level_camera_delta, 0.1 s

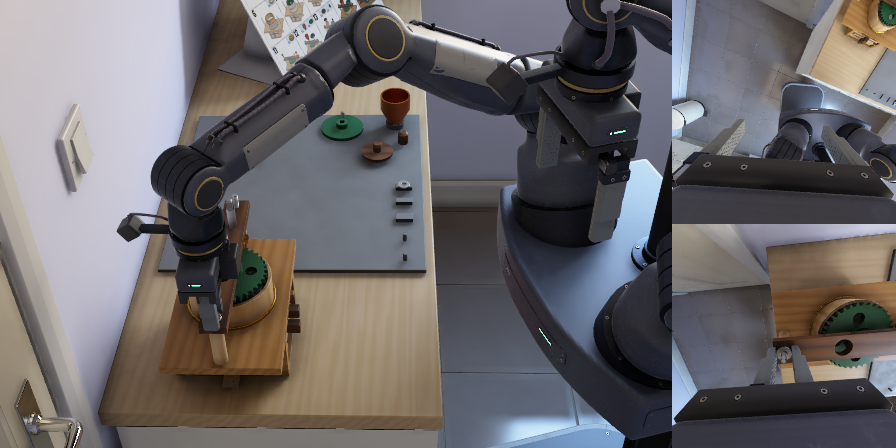R -197 888 867, 0 100 0, 5 0 100, 21. L 211 577 719, 0 100 0, -25 0 97, 110. Base. Camera 1070, -2 65 76, 100 4 0

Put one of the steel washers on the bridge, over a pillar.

R500500500500500500515 L500500500500500500500 B500500500
